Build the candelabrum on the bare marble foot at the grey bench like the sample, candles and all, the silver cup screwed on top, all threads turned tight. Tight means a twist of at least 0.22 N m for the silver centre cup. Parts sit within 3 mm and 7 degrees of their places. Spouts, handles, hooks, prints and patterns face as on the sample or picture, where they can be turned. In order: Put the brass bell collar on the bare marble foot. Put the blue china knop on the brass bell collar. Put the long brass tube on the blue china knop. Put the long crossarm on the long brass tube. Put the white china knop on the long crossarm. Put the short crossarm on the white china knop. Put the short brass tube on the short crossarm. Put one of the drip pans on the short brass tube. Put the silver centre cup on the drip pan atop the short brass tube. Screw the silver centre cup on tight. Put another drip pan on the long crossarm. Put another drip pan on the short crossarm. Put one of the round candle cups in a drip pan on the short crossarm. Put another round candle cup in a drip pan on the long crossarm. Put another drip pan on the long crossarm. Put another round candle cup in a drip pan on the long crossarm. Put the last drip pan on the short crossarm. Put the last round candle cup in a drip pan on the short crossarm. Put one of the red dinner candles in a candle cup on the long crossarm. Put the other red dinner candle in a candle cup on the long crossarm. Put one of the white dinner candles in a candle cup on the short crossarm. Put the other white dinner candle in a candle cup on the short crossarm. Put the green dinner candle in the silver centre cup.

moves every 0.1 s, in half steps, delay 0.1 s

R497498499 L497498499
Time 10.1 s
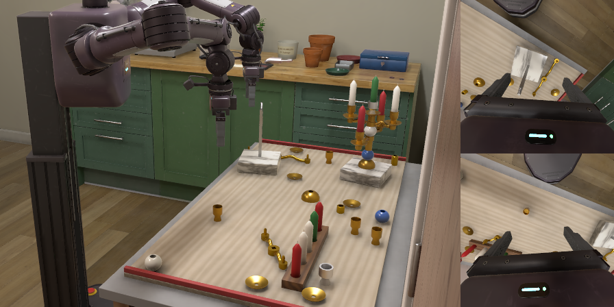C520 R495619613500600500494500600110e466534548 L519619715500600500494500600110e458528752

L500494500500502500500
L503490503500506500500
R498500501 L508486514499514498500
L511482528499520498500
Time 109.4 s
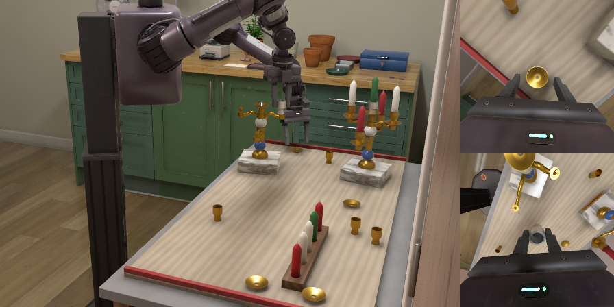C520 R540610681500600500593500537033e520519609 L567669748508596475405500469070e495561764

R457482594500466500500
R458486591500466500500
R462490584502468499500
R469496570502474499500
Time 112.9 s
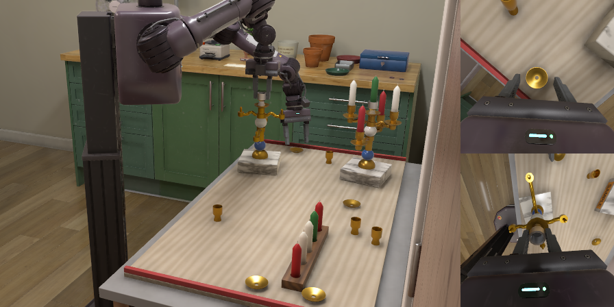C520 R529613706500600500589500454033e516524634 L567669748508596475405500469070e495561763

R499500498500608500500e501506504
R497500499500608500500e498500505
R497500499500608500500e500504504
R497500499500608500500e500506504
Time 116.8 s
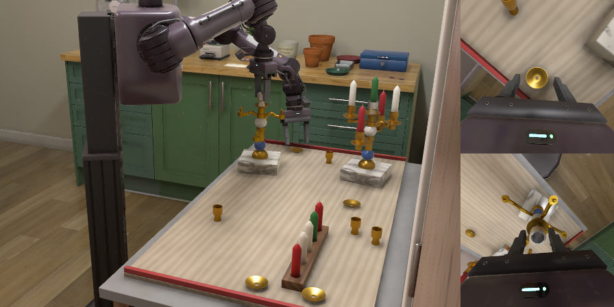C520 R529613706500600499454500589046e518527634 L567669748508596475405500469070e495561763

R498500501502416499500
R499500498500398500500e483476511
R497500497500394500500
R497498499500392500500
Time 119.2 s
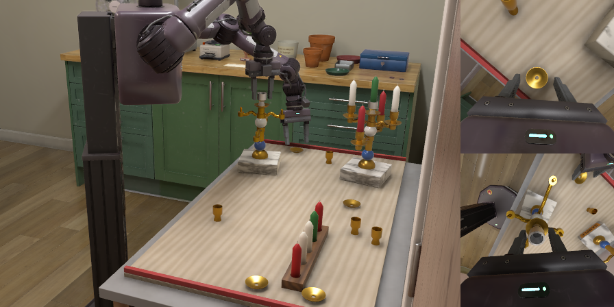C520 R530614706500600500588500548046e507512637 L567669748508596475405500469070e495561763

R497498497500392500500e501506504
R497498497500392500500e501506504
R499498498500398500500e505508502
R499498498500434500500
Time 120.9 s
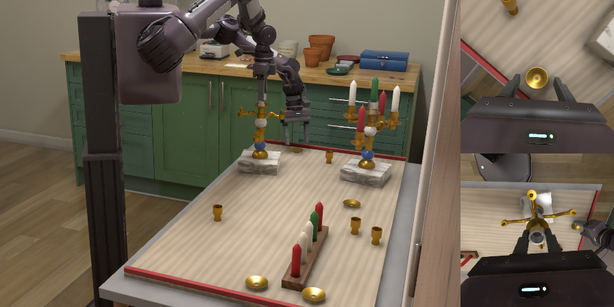C520 R530614706500600500544500590033e511516636 L567669748508596475405500469070e495561763

R497498499500602500500
R498500501502604499500
R498498501502604499500
R500498500502602499500
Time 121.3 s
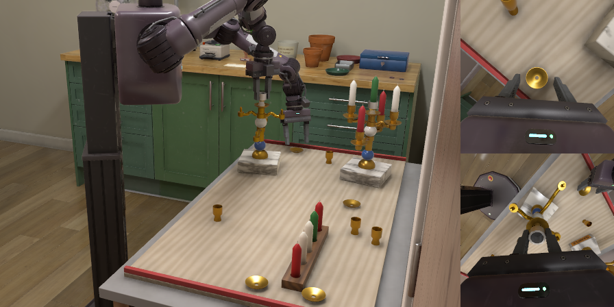C520 R529614706500600500594500533033e515522635 L567669748509596475405500469070e495561763

R500498500502602499500e511520500
R500498500502604499500e503508503
R500498500500604500500e501506504
R500498500500602500500e499502503
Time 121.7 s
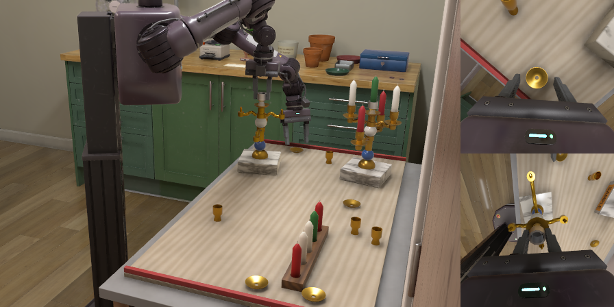C520 R529614706500600500591500458033e517524634 L567669748509596475405500469070e495561763

R500498500500602500500e500504504
R500498500499604498500e500504504
R500498500499604498500e498502505
R502498499499602498500e500504504
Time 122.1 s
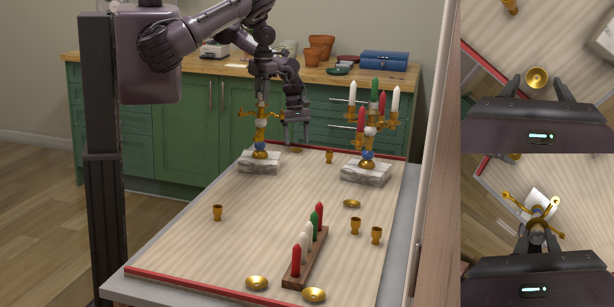C520 R529614706499600500535500406033e517525634 L567669748508596475405500469070e495561763

R502498499499602498500e498502505
R502498499499604498500e496498506
R501498497499604498500e498500505
R501498497499604498500e496498506
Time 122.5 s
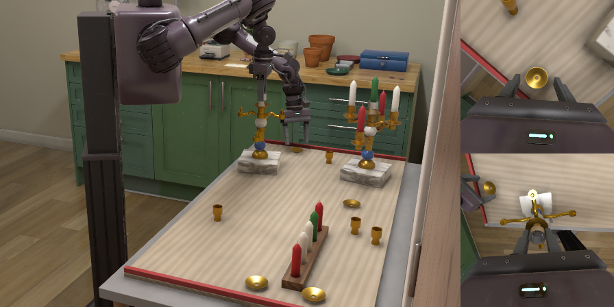C520 R529614706499600500450500413033e517525634 L567669748509596475405500469070e495561763

R501498497499602498500e498502505
R501498497499602498500e498504507
R501498497500604500500e498502507
R501498497500602500500e498504507
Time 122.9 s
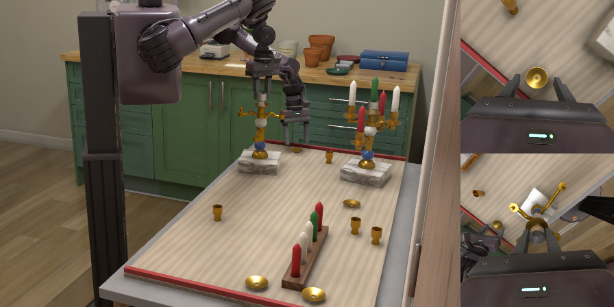C520 R529614706500600500407500464033e517525634 L567669748508596475405500469070e495561763

R499498498500602500500e498502507
R499498498500602500500e497500508
R499498498500602500500e498502507
R499498498500604500500
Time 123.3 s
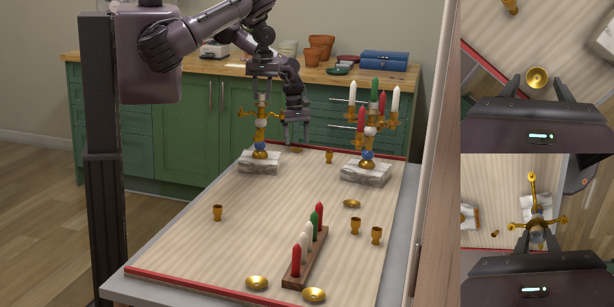C520 R529614706500600500408500540033e517525634 L567669748508596475405500469070e495561763

R499498496500602500500e506516504
R499498496500598500500e501508504
R499498498500564500500
hold
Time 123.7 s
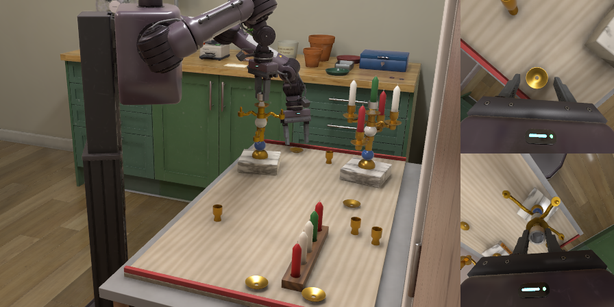C520 R530614706500600500461500592033e518527634 L567669748508596475405500469070e495561763

hold
R497498499500500500500
hold
hold
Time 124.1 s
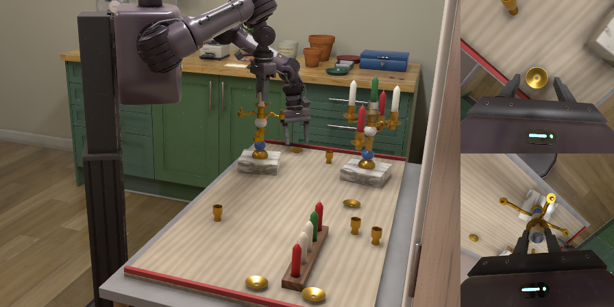C520 R530614706500600500463500593033e518527634 L567669748508596475405500469070e495561763

R499498498500498500513
hold
hold
hold
R497500497500494500500
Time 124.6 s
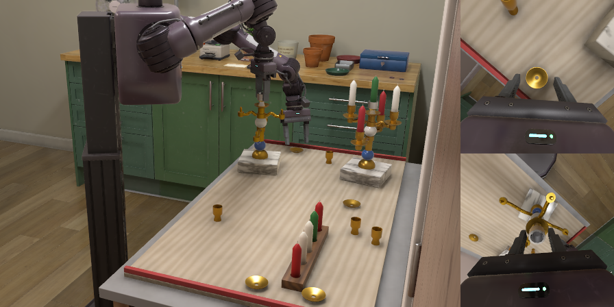C520 R530614706500600500462500593046e518527634 L567669748508596475405500469070e495561763

R496500495500458500500
R496498495500416500500e486478508
R497498497500396500500
R497498497500394500500
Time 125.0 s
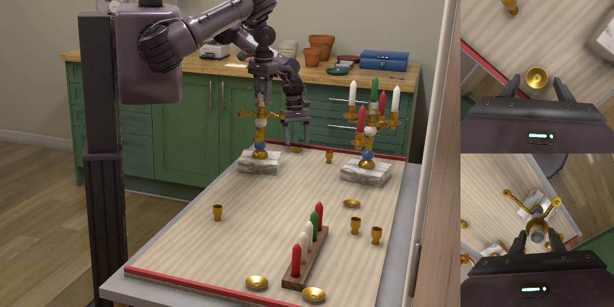C520 R530614706500600500421500561046e516523635 L567669748508596475405500469070e495561763

R499498498500394500500e478472511
R499498496500392500500
R497498497500392500500
R497500497500392500500e475476512
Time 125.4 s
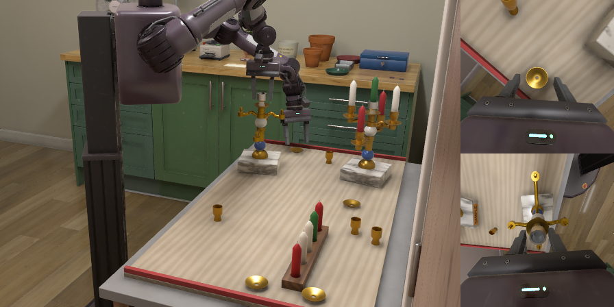C520 R530614706500600500400500494046e511517636 L567669748508596475405500469070e495561763

R499500496500392500500
R497498497500392500500e484486508
R497498499503394501500e493496505
R499498498501392502500e499502503
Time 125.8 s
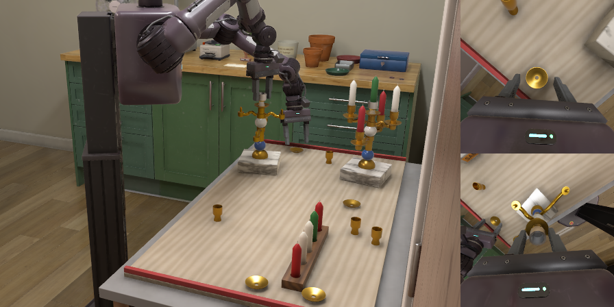C520 R529614706500600500445500417046e507512637 L567669748509596475405500469070e495561763

R499498496500392500500e500504504
R497498497502392499500e501504504
R497498497502392499500e501504504
R497498499500392500500e502506506
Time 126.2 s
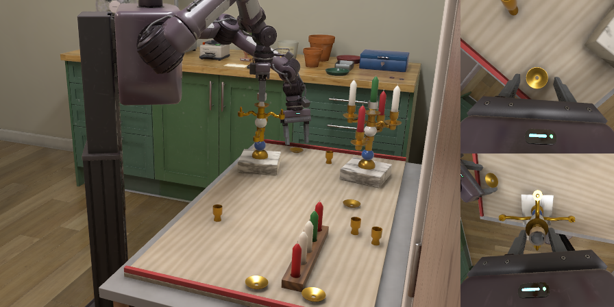C520 R530614706500600500513500401046e507512637 L567669748508596475405500469070e495561763

R499498498500392500500e502506506
R499500496500392500500e501504504
R499500496500394500500e501504504
R497498497500394500500e500504504
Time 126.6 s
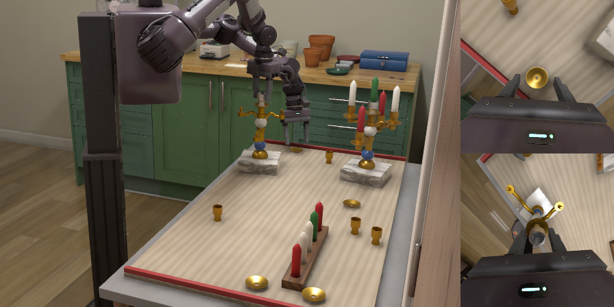C520 R530614706500600500582500442046e507512637 L567669748508596475405500469070e495561763

R497498497502392499500e499502503
R497498497502390499500e501504502
R499498496500392500500e502506506
R499498498500392500500e502506506
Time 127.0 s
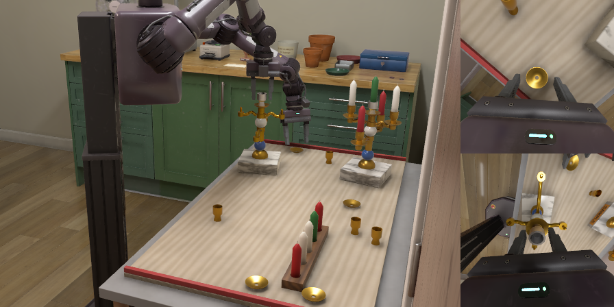C520 R529614706500600500598500521046e507512637 L567669748509596475405500469070e495561763

R499500498500392500500e500504506
R497500497500392500500e502506506
R497498497500392500500e500504504
R497498497500398500500e498504505
